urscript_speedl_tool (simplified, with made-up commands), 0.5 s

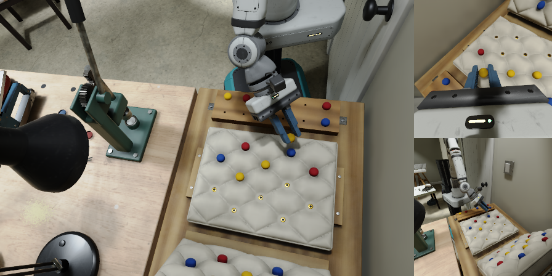R 89 664 315, 39 67 -63, -85 1 -52, 20. Camera 738, -15 89 43, 99 16 0

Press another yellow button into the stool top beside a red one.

speedl(in_tool([0.040, 0.101, 0.057, -0.17, 0.01, 0.16]), a=5)
rq_move(254)
